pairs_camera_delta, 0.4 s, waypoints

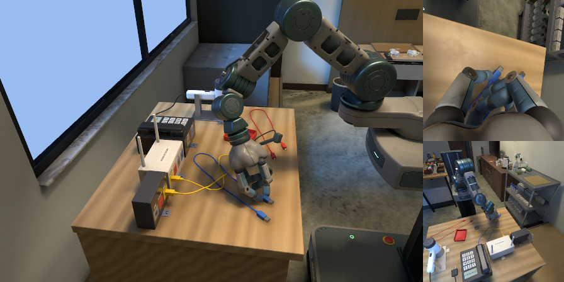R 141 147 911, 38 91 17, -71 40 -58, 9, tips 0 -15 158, -16 0 127, 0 14 158, 23 0 96. Camera 638, -3 -84 -54

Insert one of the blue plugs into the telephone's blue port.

position x=-13 y=-47 z=-16 rotation rx=+0.1 ry=+4.1 rz=+3.1 grip=-9 thumb thumb_x=+0 thumb_y=+9 thumb_z=-3 index index_x=-4 index_y=+0 index_z=-4 middle middle_x=+0 middle_y=-17 middle_z=-9 ring ring_x=+1 ring_y=+0 ring_z=+2
